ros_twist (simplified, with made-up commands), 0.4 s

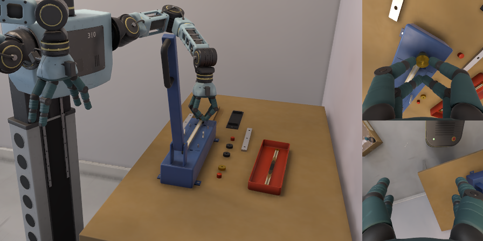R 329 -261 304, 0 0 -100, 0 100 0, 112, tips 19 -66 131, 19 66 131, -19 66 131, -19 -66 131. L 354 355 100, 6 -6 -100, 68 73 0, 18, tips 19 17 130, 19 -17 131, -19 -6 127, -19 6 127. Base. Camera 1035 -813 640, -51 77 -38, 82 57 3

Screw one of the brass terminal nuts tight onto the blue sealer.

right_twist: {linear: {x: 0.000, y: 0.000, z: 0.000}, angular: {x: 0.00, y: 0.00, z: 0.00}}
right_gripper: {position: 0.112}
right_thumb: {thumb_x: 0.000, thumb_y: 0.000, thumb_z: 0.000}
right_index: {index_x: 0.000, index_y: 0.000, index_z: 0.000}
right_middle: {middle_x: 0.000, middle_y: 0.000, middle_z: 0.000}
right_ring: {ring_x: 0.000, ring_y: 0.000, ring_z: 0.000}
left_twist: {linear: {x: -0.035, y: -0.008, z: -0.002}, angular: {x: 0.00, y: 0.00, z: -2.11}}
left_gripper: {position: 0.003}
left_thumb: {thumb_x: 0.000, thumb_y: 0.006, thumb_z: 0.003}
left_index: {index_x: 0.000, index_y: -0.010, index_z: 0.005}
left_middle: {middle_x: 0.000, middle_y: -0.011, middle_z: 0.005}
left_ring: {ring_x: 0.000, ring_y: 0.011, ring_z: 0.005}
cmd_vel: {linear: {x: 0.000, y: 0.000}, angular: {z: 0.000}}
